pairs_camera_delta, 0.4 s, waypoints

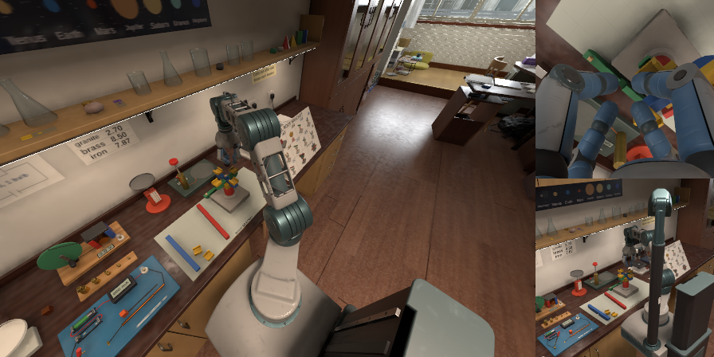R -179 -95 866, -2 69 73, -61 57 -55, 26, tips 0 -22 158, 23 0 157, 0 23 157, -23 0 157. Base. Camera 777, 0 -69 -72

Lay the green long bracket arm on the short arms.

position x=-25 y=+5 z=+95 rotation rx=-0.3 ry=+0.9 rz=-0.2 grip=-9 thumb thumb_x=+0 thumb_y=+5 thumb_z=+0 index index_x=-6 index_y=+0 index_z=+0 middle middle_x=+0 middle_y=-6 middle_z=+0 ring ring_x=+6 ring_y=+0 ring_z=+0
